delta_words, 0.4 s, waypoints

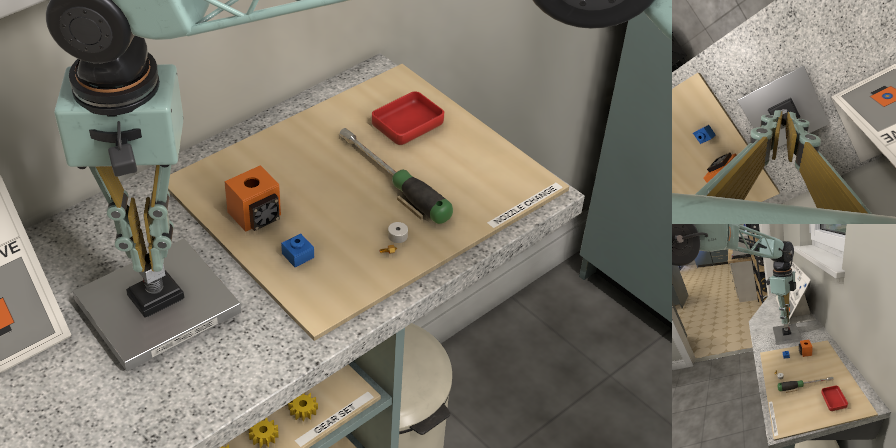R -230 947 928, 1 100 0, -100 1 -1, 8. Base. Camera 1053, 0 70 72, 100 1 0

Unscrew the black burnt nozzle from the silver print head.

R left 1 ccw 35 close 8 B500500500
